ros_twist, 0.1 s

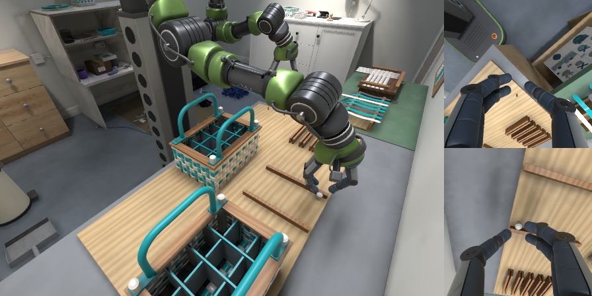R 726 -204 868, 0 6 -100, -94 -33 -2, 21, tips 0 -20 146, 12 19 147, -12 19 147. L 397 200 915, 0 0 -100, 75 66 0, 21, tips 0 19 146, 12 -19 146, -12 -18 146. Base. Camera 758 -616 1273, -50 59 -64, 77 63 -3

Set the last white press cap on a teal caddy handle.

right_twist: {linear: {x: -0.001, y: -0.002, z: -0.042}, angular: {x: 0.02, y: -0.04, z: 0.04}}
right_gripper: {position: 0.021}
right_thumb: {thumb_x: 0.000, thumb_y: 0.000, thumb_z: 0.000}
right_index: {index_x: 0.000, index_y: 0.000, index_z: 0.000}
right_middle: {middle_x: 0.000, middle_y: 0.000, middle_z: 0.000}
left_twist: {linear: {x: 0.000, y: 0.000, z: 0.000}, angular: {x: 0.00, y: 0.00, z: 0.00}}
left_gripper: {position: 0.021}
left_thumb: {thumb_x: 0.000, thumb_y: 0.000, thumb_z: 0.000}
left_index: {index_x: 0.000, index_y: 0.000, index_z: 0.000}
left_middle: {middle_x: 0.000, middle_y: 0.000, middle_z: 0.000}
cmd_vel: {linear: {x: 0.000, y: 0.000}, angular: {z: 0.00}}
